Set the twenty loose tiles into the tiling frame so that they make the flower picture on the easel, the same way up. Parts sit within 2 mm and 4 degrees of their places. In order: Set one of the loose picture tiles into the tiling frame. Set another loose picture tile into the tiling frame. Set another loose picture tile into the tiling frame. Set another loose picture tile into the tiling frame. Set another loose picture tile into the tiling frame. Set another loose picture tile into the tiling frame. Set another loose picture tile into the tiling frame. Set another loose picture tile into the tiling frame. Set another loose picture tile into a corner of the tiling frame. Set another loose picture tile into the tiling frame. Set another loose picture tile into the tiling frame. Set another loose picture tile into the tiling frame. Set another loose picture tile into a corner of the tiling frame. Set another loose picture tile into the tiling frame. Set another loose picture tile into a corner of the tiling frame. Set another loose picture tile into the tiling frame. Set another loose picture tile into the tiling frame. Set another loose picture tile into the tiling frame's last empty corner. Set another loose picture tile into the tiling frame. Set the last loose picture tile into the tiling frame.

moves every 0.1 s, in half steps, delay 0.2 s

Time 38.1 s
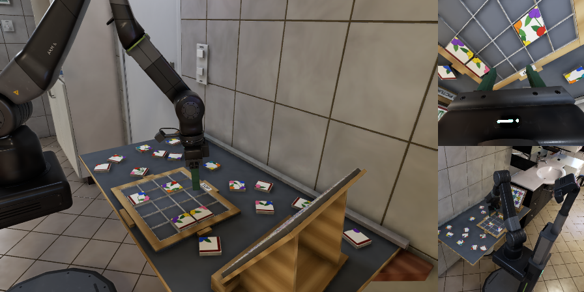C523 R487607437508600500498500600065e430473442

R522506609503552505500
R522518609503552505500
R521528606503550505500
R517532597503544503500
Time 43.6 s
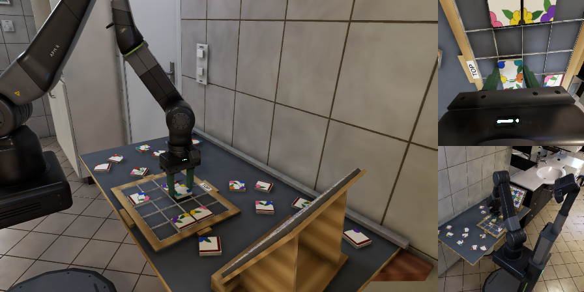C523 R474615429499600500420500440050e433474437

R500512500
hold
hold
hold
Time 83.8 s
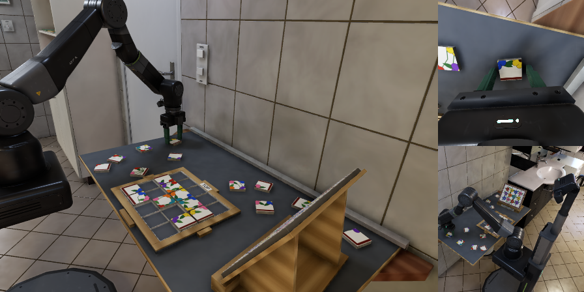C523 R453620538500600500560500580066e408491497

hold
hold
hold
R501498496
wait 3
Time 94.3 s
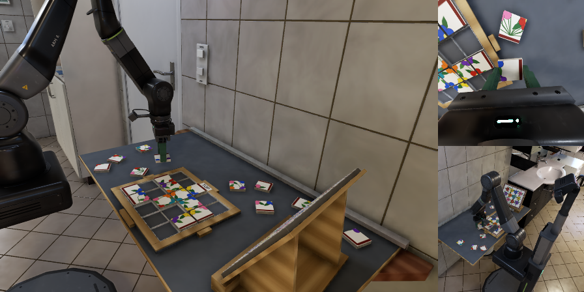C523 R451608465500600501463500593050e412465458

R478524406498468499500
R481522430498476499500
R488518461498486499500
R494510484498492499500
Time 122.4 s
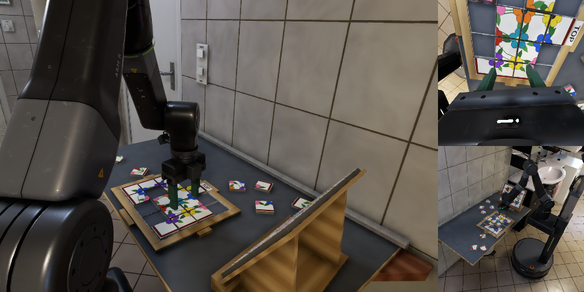C523 R484607411500600500558500581066e462468371

R575500585500460500500
R575502585501460498500
R576510583502460499500
R574518580502460501500
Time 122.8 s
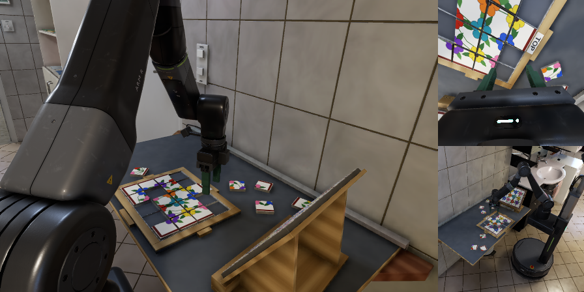C523 R501608430500600499531501595066e472477379

R568524574500464500500
R557526562501470498500
R537522538502482499500
R518516518502490501500
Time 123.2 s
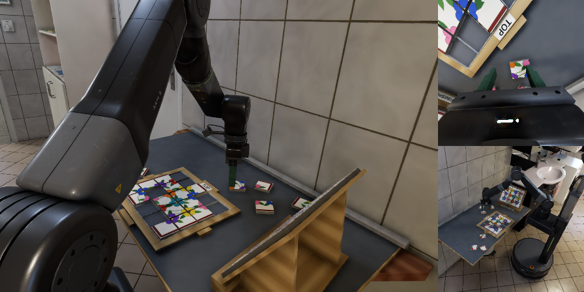C523 R516613446500600499504501600066e480491389

hold
hold
R499498498
hold
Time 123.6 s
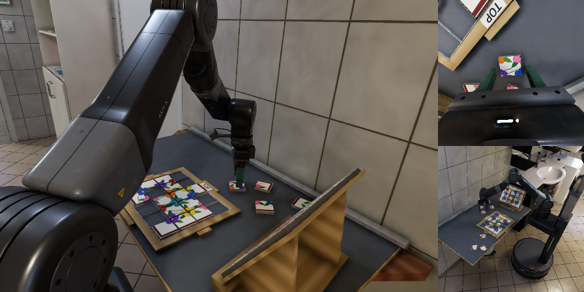C523 R519615449500600500499500600066e482494391

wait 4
R499496498
hold
hold
hold
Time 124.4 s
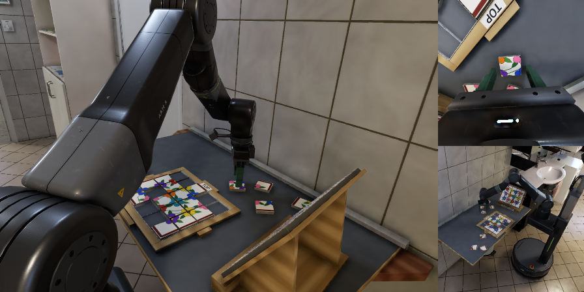C523 R518615449500600500499500600066e482494391

R499510496
R499520496
R499520496
R499514498
R499506498
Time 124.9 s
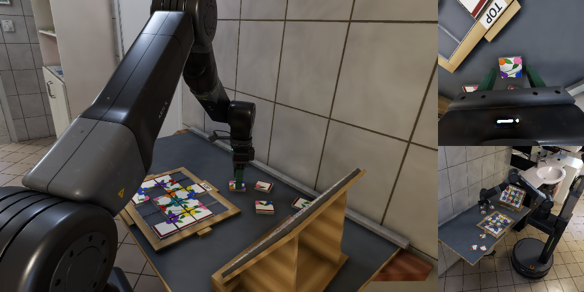C523 R518618449500600500499500600066e482496391

hold
hold
R501498498500502500482
hold
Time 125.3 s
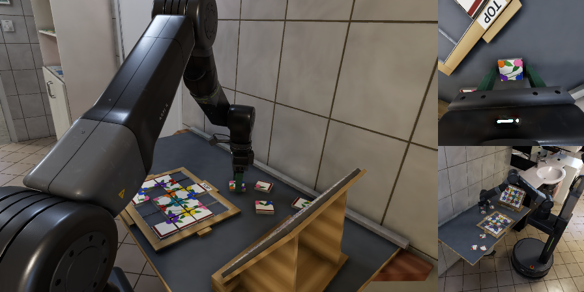C523 R518620449500600500499500600066e482497392

hold
hold
hold
hold
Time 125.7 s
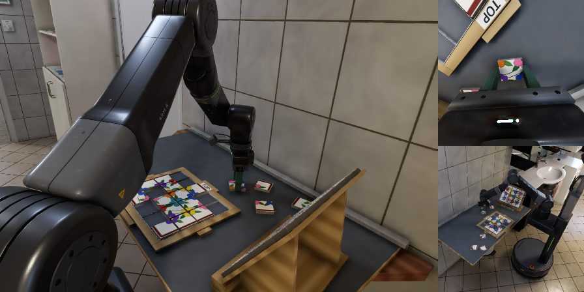C523 R518620449500600500500500600051e482497392

R499490498501500498495
R499476498
R497462497500498500500
R495456494500494500500
R483458493502482501500
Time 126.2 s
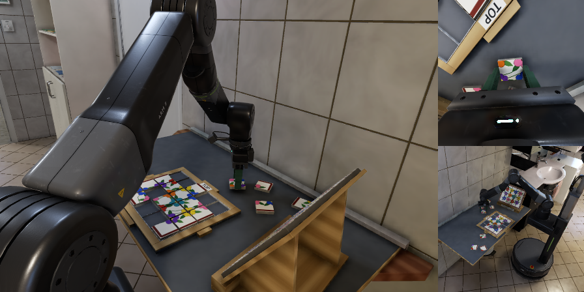C523 R518615449500600500499500600050e482494391

R464464489500464500500
R446474484500448500500
R435482481500434500500
R428490477500428500500
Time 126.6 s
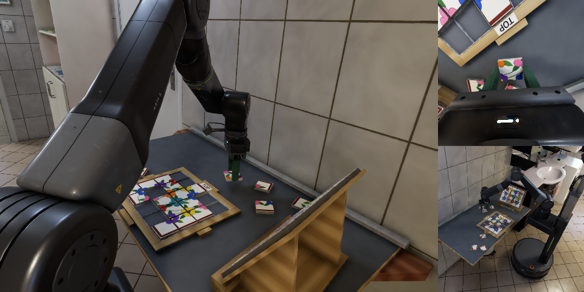C523 R511608447500600500474500597050e477487387

R426496476499426502500
R425498478499426502500
R425498478500426500500
R425496478500424500500
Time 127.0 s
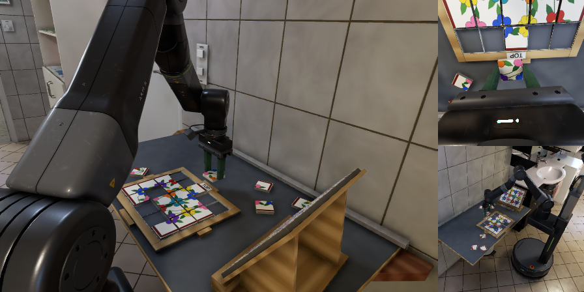C523 R494607442500600500426500567050e468481384

R425498478500424500500
R426498476500426500500
R426498476500426500500
R427500479499426502500
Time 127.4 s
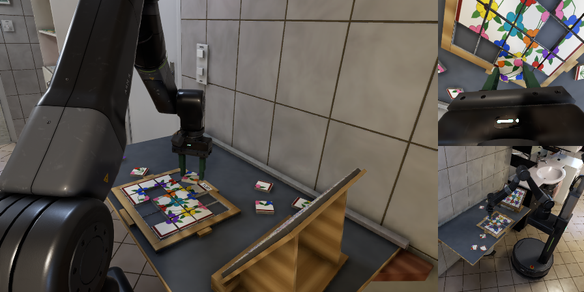C523 R478607438500600500401500515050e458477382

R427508479499426502500
R431516478500430500500
R439522482500438500500
R454522486500454500500
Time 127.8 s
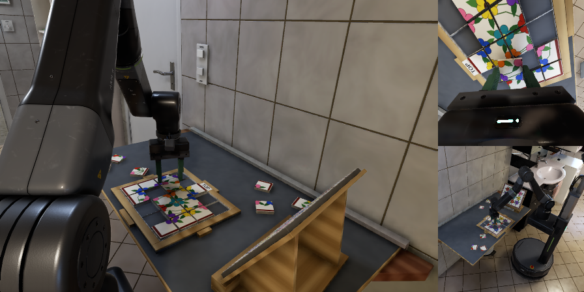C523 R461609433500600500408500460050e448476380

R474518490500474500500
R490508493500490500500
R499502498
hold
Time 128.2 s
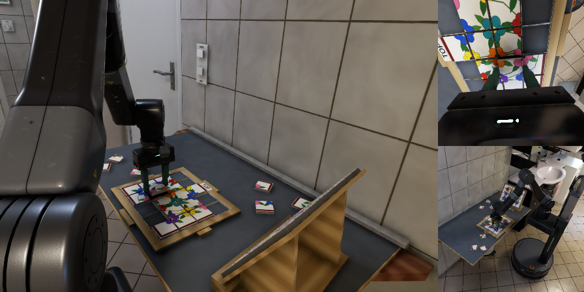C523 R454614431501600500420500440050e444478381

hold
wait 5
R500506500
R500514500
R500514500
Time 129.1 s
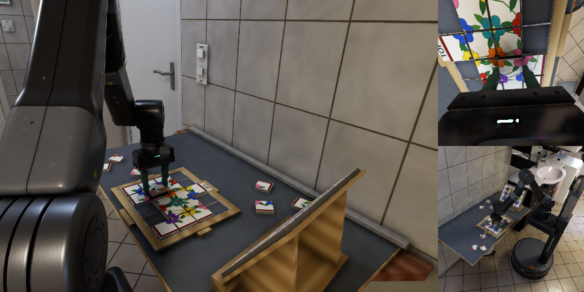C523 R455614432500600500420500440050e444478382

R501508498
hold
hold
R501498498
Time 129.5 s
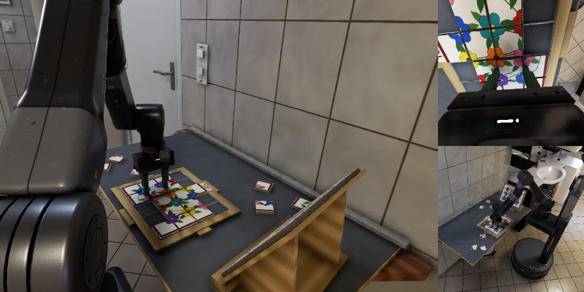C523 R455617432500600500420500440050e444480383

hold
R501500498500498500515
hold
hold
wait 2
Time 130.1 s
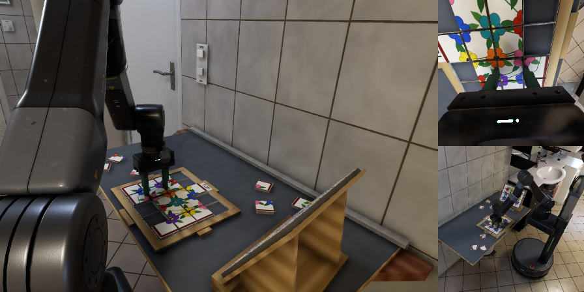C523 R455617432500600500420500439050e444480384

R499498498
hold
hold
hold
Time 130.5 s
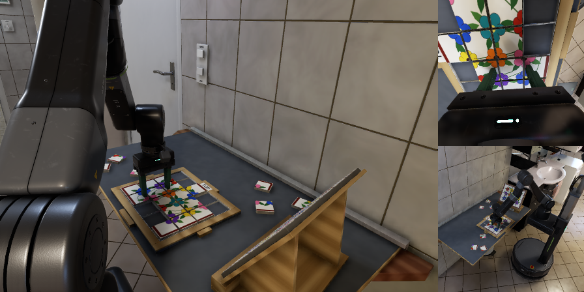C523 R455617432501600500420500439065e444480384

R501486498
R498472499
R490466505502504501500
R477466516502506501500
